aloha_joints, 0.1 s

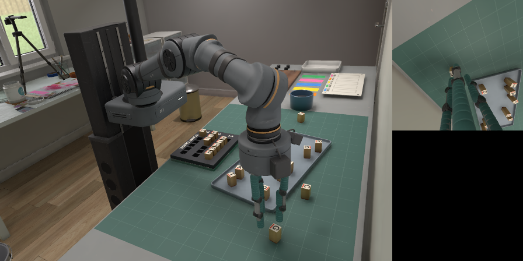R joints 46 -22 62 45 -24 86 26, 637 -317 72, 2 0 -100, -97 -26 -2, 37. Torso joints 738. Base. Camera 791 -808 546, -48 76 -44, 87 48 -11
[0.800, -0.382, 1.079, 0.780, -0.423, 1.495, 0.453, 0.29, 0.738, 0.000, 0.000, 0.000]

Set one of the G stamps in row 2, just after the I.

[0.759, -0.327, 1.126, 0.702, -0.436, 1.514, 0.441, 0.29, 0.738, 0.000, 0.000, 0.000]
